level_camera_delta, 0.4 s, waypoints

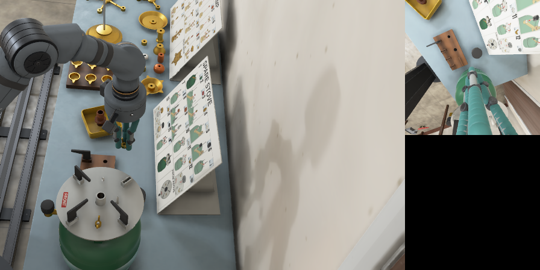R -44 1127 910, 2 100 2, 93 -2 38, 16. Camera 1391, 11 76 65, 99 -15 0

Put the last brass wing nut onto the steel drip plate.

R479416437498426501493
